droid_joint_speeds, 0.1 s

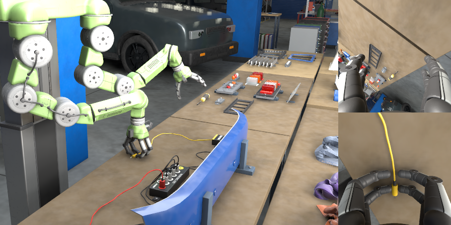R joints -55 -20 70 47 139 120 -153, 311 136 -3, 0 0 -100, 98 -22 0, 13, tips 18 -15 130, 18 14 130, -18 14 131, -18 -14 130. L joints 60 -15 71 66 147 105 116, 351 664 177, 28 50 -82, -80 -35 -49, 126, tips 18 74 147, 18 -74 147, -18 -74 147, -18 74 147. Torso joints 745. Base. Camera 1043 -1250 705, -37 88 -31, 92 40 2

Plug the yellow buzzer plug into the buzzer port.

[0.00, 0.00, 0.00, 0.00, 0.00, 0.00, 0.00, 0.95, 0.000, 0.017, -0.001, 0.000, -0.013, 0.000, 0.000, 0.000, 0.000, 0.000, -0.014, 0.005, 0.00, 0.00, 0.00, 0.00, 0.00, 0.00, 0.00, 0.00, 0.000, 0.000, 0.000, 0.000, 0.000, 0.000, 0.000, 0.000, 0.000, 0.000, 0.000, 0.000, 0.000, 0.000, 0.000, 0.00]
